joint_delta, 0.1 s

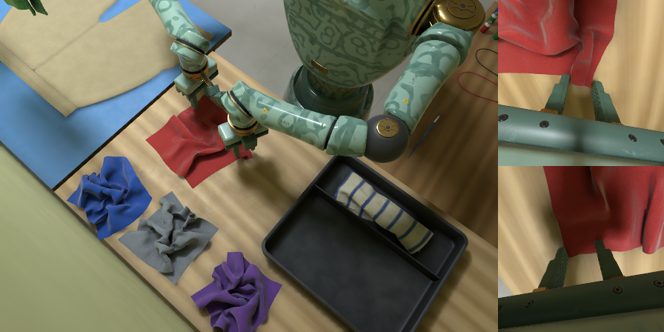R joints 94 46 -92 115 111 -100 11, 468 -184 25, -1 2 -100, 100 -1 -1, 41. L joints 99 12 -95 88 117 -102 -7, 513 12 40, 0 1 -100, -90 43 1, 34. Torso joints 214. Base. Camera 856 304 933, -32 -26 -91, -65 76 1

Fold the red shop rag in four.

L494486500482493503495500 B500500500
